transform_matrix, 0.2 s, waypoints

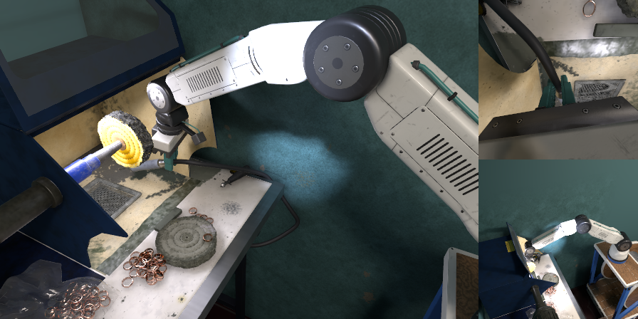R 1021 -190 84, 18 -6 -98, -16 98 -9, 12. Camera 514 396 629, 37 -73 -58, -89 -46 0
matrix: -0.971 -0.164 0.176 1.021 -0.177 0.983 -0.059 -0.190 -0.163 -0.088 -0.983 0.084; gripper: 0.012

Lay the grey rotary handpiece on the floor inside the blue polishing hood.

matrix: -0.977 -0.131 0.170 1.032 -0.145 0.986 -0.076 -0.187 -0.157 -0.099 -0.983 0.055; gripper: 0.000
